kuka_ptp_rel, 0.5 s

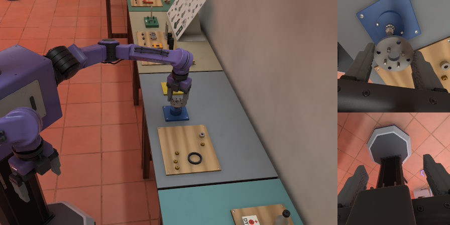R joints 144 40 61 128 101 90 -134, 343 -105 244, 0 0 -100, 0 -100 0, 94. L joints 147 111 43 99 -62 -124 -47, 370 582 96, 1 -1 -100, 100 9 1, 61. Torso joints 778. Camera 863 -378 956, -37 66 -65, 84 53 7

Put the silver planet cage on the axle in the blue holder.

R: PTP_REL {A1 0.01, A2 -0.05, A3 0.04, A4 0.01, A5 0.03, A6 0.00, A7 0.06}
L: PTP_REL {A1 -0.07, A2 1.72, A3 0.43, A4 -1.62, A5 -2.00, A6 0.57, A7 -4.49}
L: GRIP(53.0)
